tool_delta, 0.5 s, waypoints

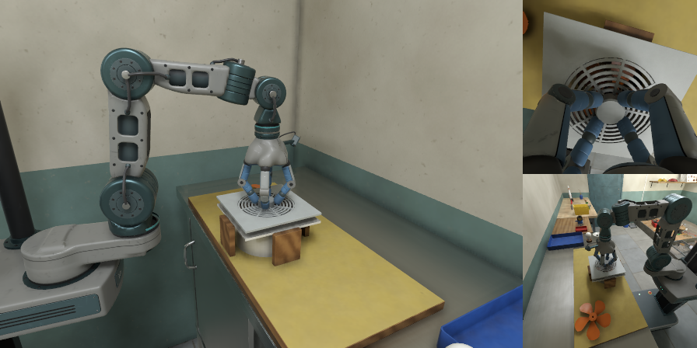R 15 331 737, 0 100 0, -9 0 -100, 35, tips 0 -27 156, 28 0 157, 0 27 157, -26 0 157. Base. Camera 473, 0 34 94, 100 -1 0

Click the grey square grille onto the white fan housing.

R500499513498500500486t500524487i463500477m500461475r538500476 B500500500
